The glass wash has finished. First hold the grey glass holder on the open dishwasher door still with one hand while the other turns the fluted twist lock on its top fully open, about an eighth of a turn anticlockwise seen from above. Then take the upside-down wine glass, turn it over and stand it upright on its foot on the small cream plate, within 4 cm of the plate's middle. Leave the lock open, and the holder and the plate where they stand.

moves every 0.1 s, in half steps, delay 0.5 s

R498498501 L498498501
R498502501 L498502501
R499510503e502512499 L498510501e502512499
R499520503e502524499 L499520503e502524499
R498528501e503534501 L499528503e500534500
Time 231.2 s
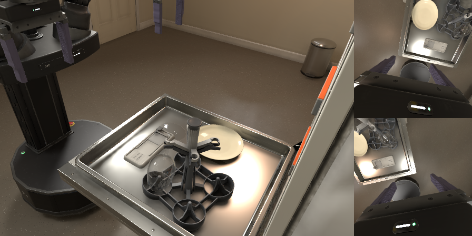C537 R427571389500600500444500417110e359497439 L496574479500600500444500417110e432499535

R498536501e503538501 L498536501e500538500
R497546502e502540499 L497546502e502540499
R498548501e502540499 L498548501e501540497
R498542501e502540499 L499542503e501540497
R499538503e502540499 L498538501e502540499
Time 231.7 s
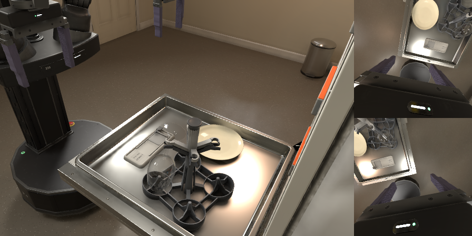C537 R427575389500600500444500417110e359500439 L496578480500600500444500417110e433501535

R499534503e502540499 L498534501e502540499
R498536501e502540499 L499536503e502540499
R498536501e502540499 L498536501e502540499
R498536501e503540501 L498538501e501540497
R498536501e503540501 L499536503e501540497
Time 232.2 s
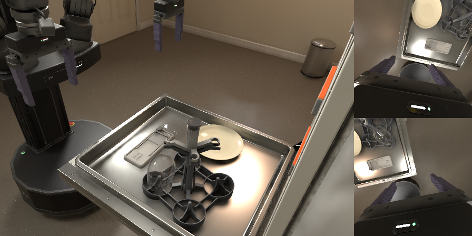C537 R427587389500600500444500417110e359510439 L496590480500600500444500417110e433512535

R499538503e502540499 L498538501e502540499
R499536503e502540499 L498536501e502540499
R498536501e502540499 L498538501e502540499
R498534501e502540499 L498536501e502540499
R498536501e503540501 L499534503e501540497
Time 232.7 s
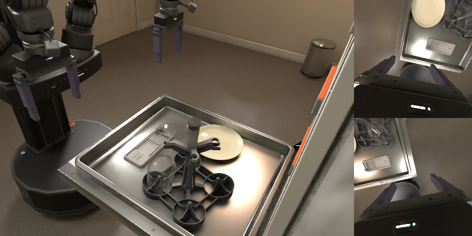C537 R427598389500600500444500417110e359521439 L496601480500600500444500417110e433523535

R498538501e503540501 L499538503e501542497
R499540503e502542499 L498540501e502542499
R498538501e502542499 L498538501e502542499
R498538501e502542499 L498536501e502542499
R499536503e502542499 L498536501e501542497
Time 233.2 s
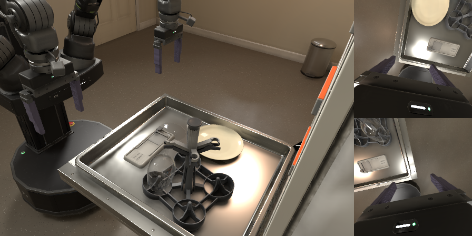C537 R427608389500600500444500417110e359532439 L496612480500600500444500417110e433534535

R498532501e503542501 L499534503e501542497
R498522501e503536501 L498524501e502538499
R499512503e502522499 L498512501e502522499
R498504501
hold
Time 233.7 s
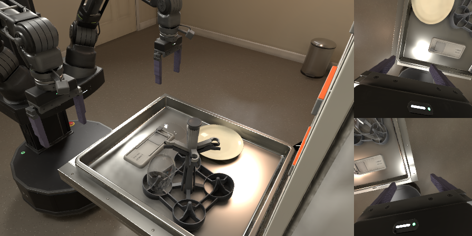C537 R427620389500600500444500417110e359543439 L496623480500600500444500417110e433545535

hold
hold
hold
R513504501498498497460 L517516479494508494460
R528508498493496493460 L534534453487516487460
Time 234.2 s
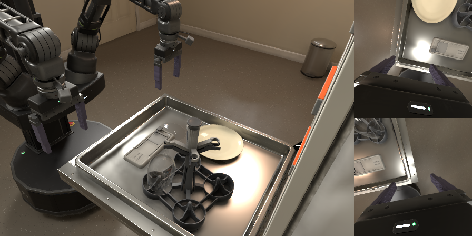C537 R427624389500600500444500417110e359551439 L496627480500600500444500417110e432552535

R542508498489494488460 L544546432479522483460
R552504499486492483460 L544544418472526480500
R561498498484492479462 L541536413468528478460
R567490499485492477500 L535526415465530476460
R568482498485490474500 L526518416461530478465
R567478499485490474500 L521512419461528481500
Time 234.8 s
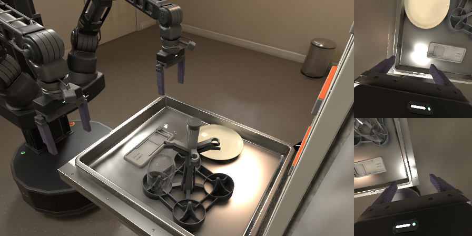C537 R431626388504600497445499416100e360551439 L501632473505600493437498422110e434554533

R568472501485492474500 L515506425461524481500
R569466502484492472500 L511500433463522481500
R567462503484492472500 L508494440466522484500
R566462502486492471500 L504492445467520486500
R566460502487492473500 L503490450468518488500
